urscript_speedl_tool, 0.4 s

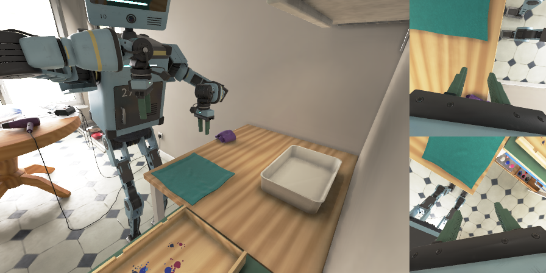R -211 209 665, 0 100 0, 6 0 -100, 66. L 5 388 929, 3 100 -3, -64 4 77, 42. Base. Camera 510, 1 41 91, 100 -2 0

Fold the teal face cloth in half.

speedl(in_tool([0.018, -0.061, 0.227, 0.00, 0.01, -0.96]), a=5) # right
rq_move(131) # right
speedl(in_tool([0.178, -0.026, 0.008, -0.05, -0.01, -0.24]), a=5) # left
rq_move(157) # left
set_base([0.000, 0.000, 0.000])
